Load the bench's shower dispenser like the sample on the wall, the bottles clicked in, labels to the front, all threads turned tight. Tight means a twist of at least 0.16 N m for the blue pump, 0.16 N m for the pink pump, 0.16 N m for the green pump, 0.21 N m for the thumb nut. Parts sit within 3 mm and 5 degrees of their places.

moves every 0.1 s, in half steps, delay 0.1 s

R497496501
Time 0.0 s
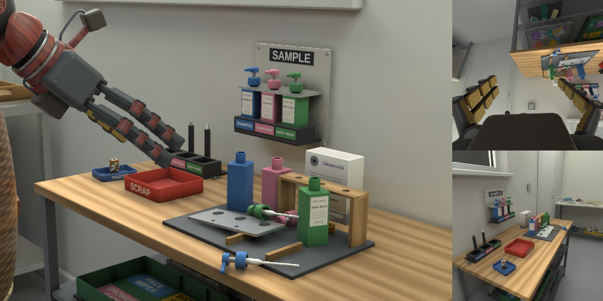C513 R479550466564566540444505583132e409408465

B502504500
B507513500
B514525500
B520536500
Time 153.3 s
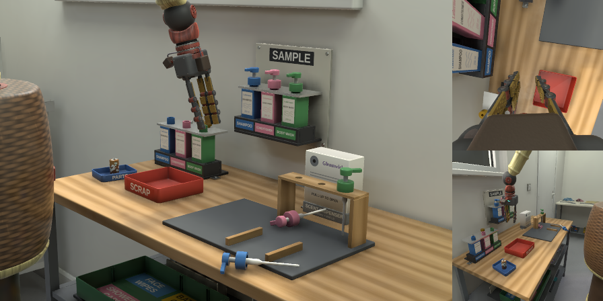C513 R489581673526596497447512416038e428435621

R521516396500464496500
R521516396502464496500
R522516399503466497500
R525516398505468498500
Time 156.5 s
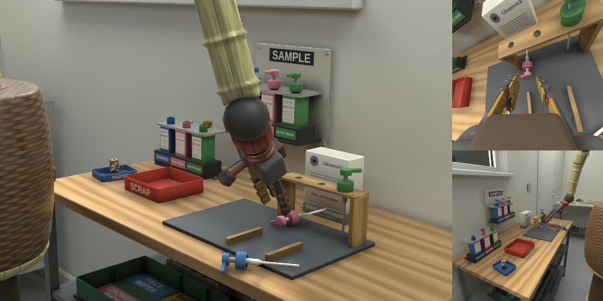C513 R531606581525575561558539429041e473458543

R513546542498500499494
R509534532
R505520519
R501506507
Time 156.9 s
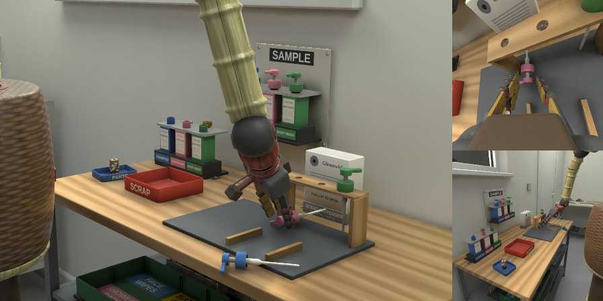C513 R534617590525576560558538428040e477469549

hold
hold
R497496501500500500481
hold
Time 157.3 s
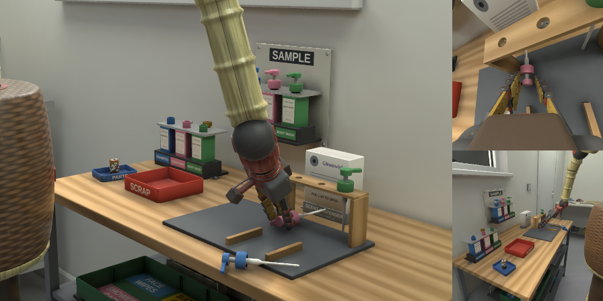C513 R534618590525576560558538428034e477469550

hold
hold
hold
hold
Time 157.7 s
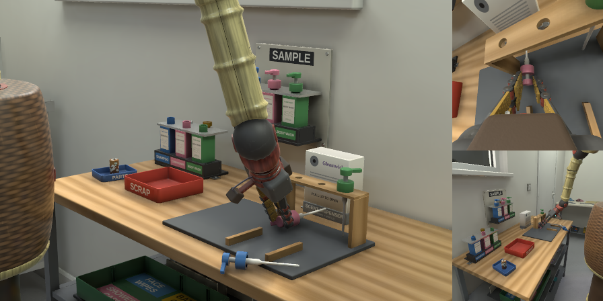C513 R534618590525576561558538428024e477469549

hold
hold
R497496503498502499490
R497478503
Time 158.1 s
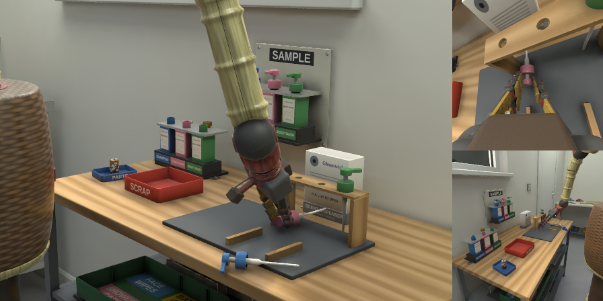C513 R534618590525576561558538428023e477469550

R497458501
R498448499
R496454500
R497472501
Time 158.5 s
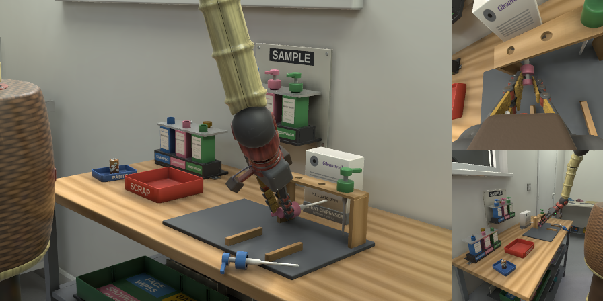C513 R534611590526576560558537427023e475462550

R497490501
hold
hold
hold
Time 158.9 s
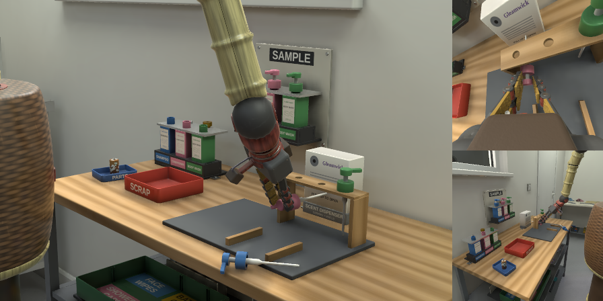C513 R534608590525576560558538428023e474460550

hold
hold
hold
R496496500
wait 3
R479494487
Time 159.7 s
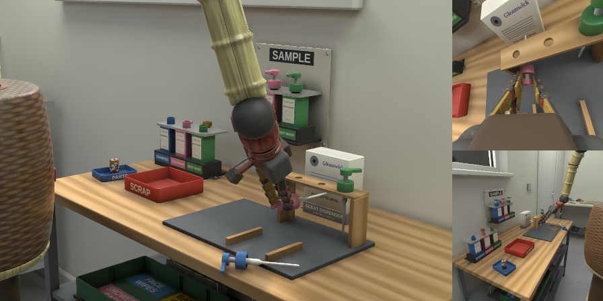C513 R534608590526576560558538428023e474460550

R461494473
R452492465
R449494462
R447494461
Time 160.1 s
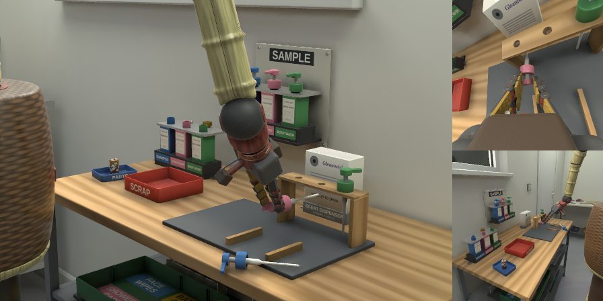C513 R526607584526576560558537427023e471457544

R448494463
R448494463
R447494465500498500500
R439492469
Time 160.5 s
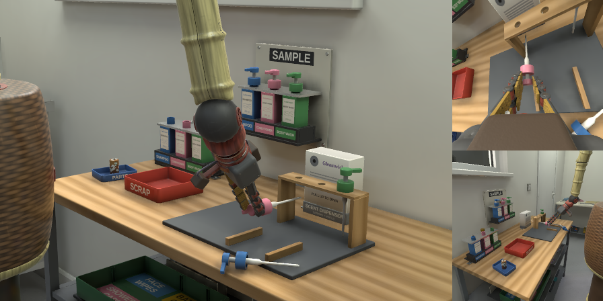C513 R515607575526576560558538428023e468454537

R432486481498494499500
R429474516493486497500
R427464552487474495500
R435460579485460485500
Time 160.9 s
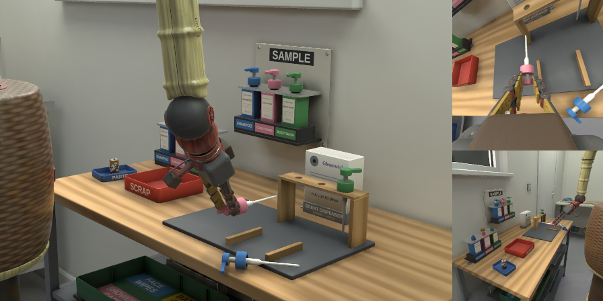C513 R501603575523577559564534431023e462446540

R446460588485448472500
R455460588488440465500
R460462581489438463500
R465464581490438461500
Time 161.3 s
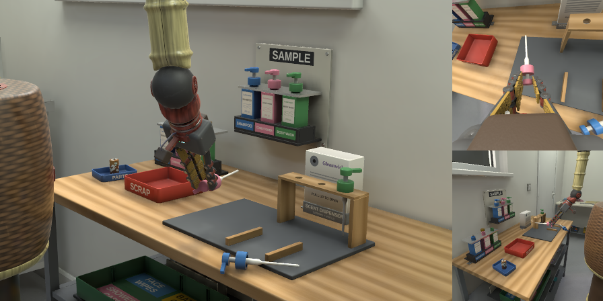C513 R491596591517580558588514454023e457439551

R468464584493438460500
R469464585493438460500
R472464584493438458500
R472464584493438458500
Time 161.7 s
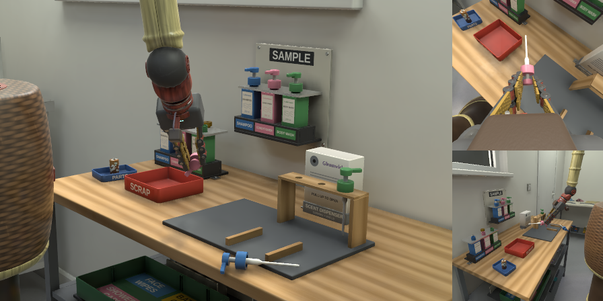C513 R484589609514580559599484499023e448433564

R473464582496438457500
R475464583496440457500
R477466581497440455500
R478466584497440455500
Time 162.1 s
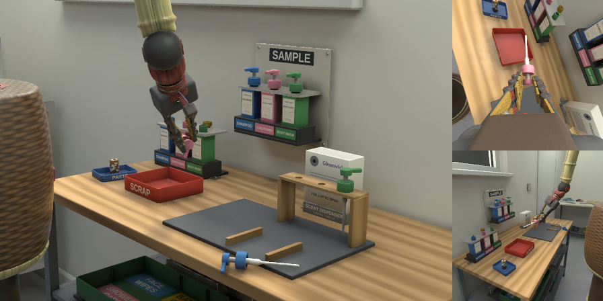C513 R478582628512579560578455543023e437429575

R480464585497442455500
R482464586498444454500
R482464586500442452500
R482464586500442452500
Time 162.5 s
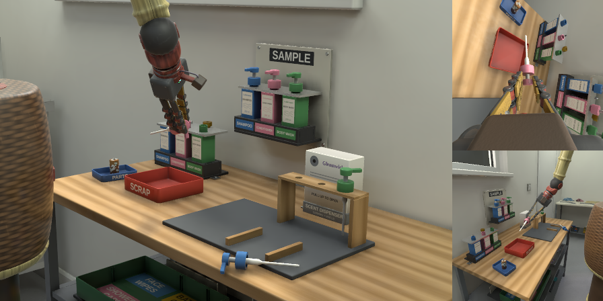C513 R473574650511577563526436572023e425427584

R486464585501444451500
R488464586501446451500
R488464588502448449500
R488464586502448447500
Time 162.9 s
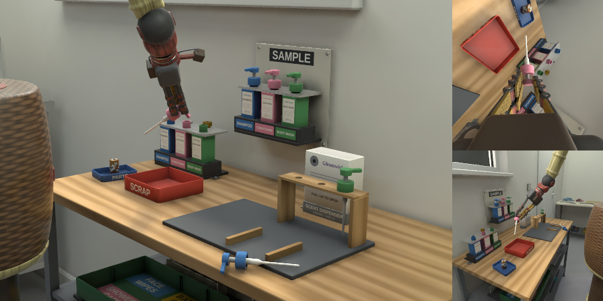C513 R470568667511573567477436573023e418428587

R489466584502448447500
R494466582503450445500
R499466582503452445500
R501466587503456445500
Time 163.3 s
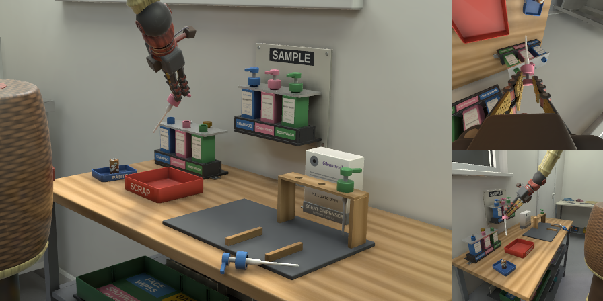C513 R468561687513568573429455554023e412433591

R502466594506460448500
R508468596506466455500
R513470590504474463500
R512482570504484476500
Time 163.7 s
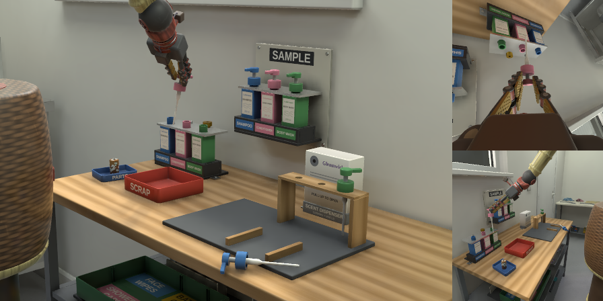C513 R468554708514561578405487527023e410440596

R510496545504490484500
R505500519
hold
hold
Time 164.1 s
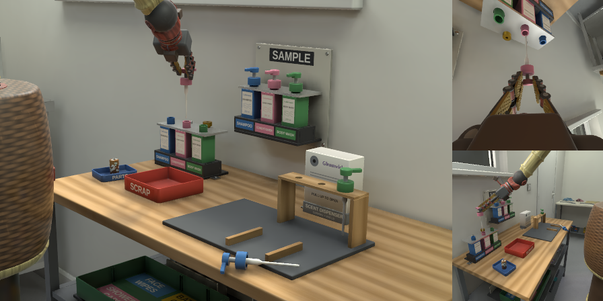C513 R470553720514557581402500518023e411446600

R500496494500500500500
hold
R499500497
R502510496
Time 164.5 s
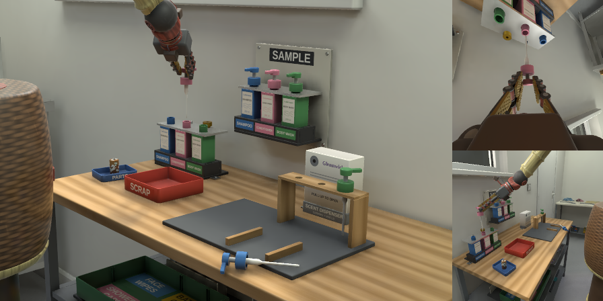C513 R470553720514557581402500518023e411446601

R500526494
R500546494
R500560494
R500564496e519548523
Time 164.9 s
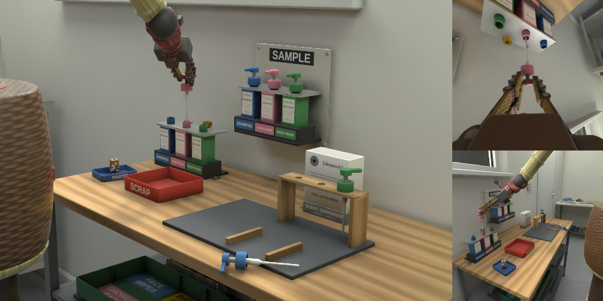C513 R471559720514557581402500518023e412450602

R498560495e523538529
R498548495
R498536495
R498530495
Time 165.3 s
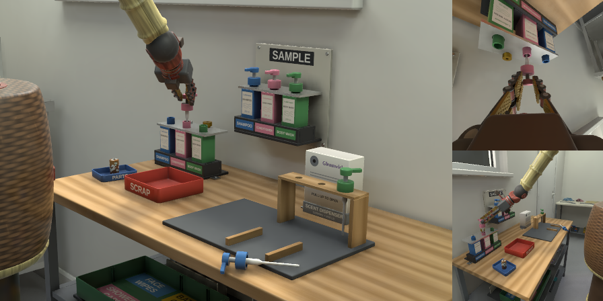C513 R471573720514557581402499518023e415458606

R498526495
R499514497
hold
hold
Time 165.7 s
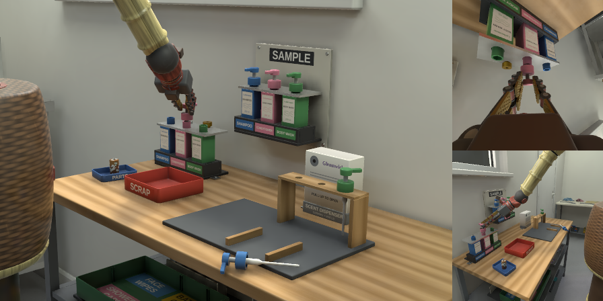C513 R471579719514557581402500518023e416463607

hold
hold
hold
R500496494
hold
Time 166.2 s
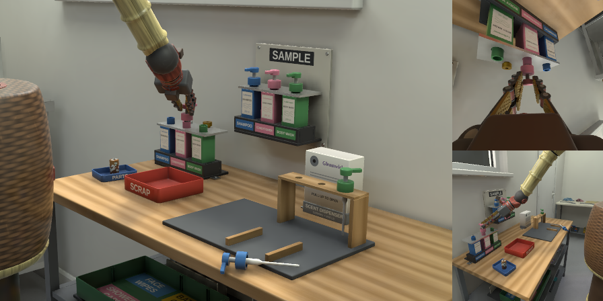C513 R471579719514557581402500518023e416463607

hold
hold
hold
R496498498
R496500500501500503500
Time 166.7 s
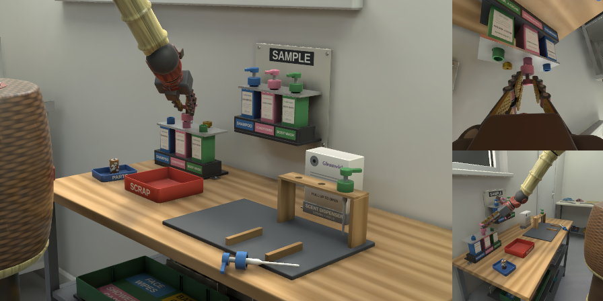C513 R471579719514557581402500518023e416463607

R498504499
R499506497
R499506497
R499504497
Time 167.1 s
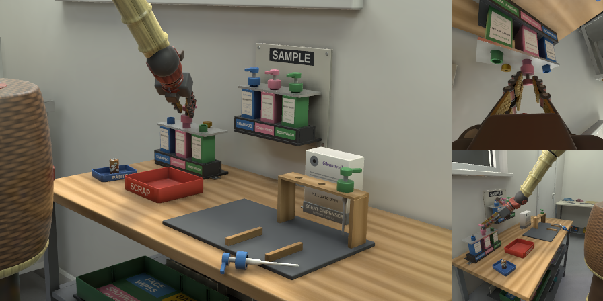C513 R471581719514557581402498518023e417465607

hold
R499496497
hold
hold
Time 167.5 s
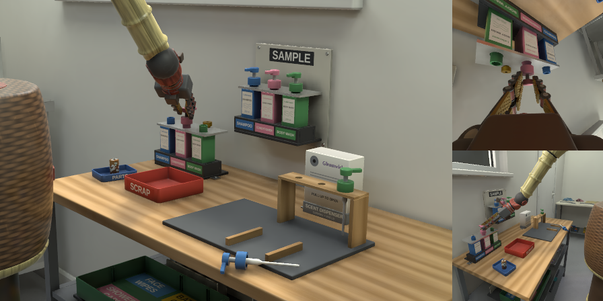C513 R471582719514557581402499518023e417465608

hold
hold
hold
R499496497500502500511
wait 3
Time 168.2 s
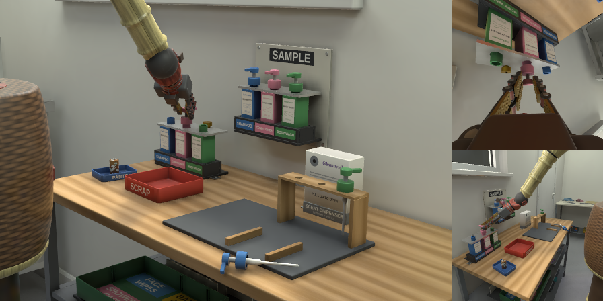C513 R471582720514557581402499518027e417465607

R500496496
hold
hold
hold
R495484481
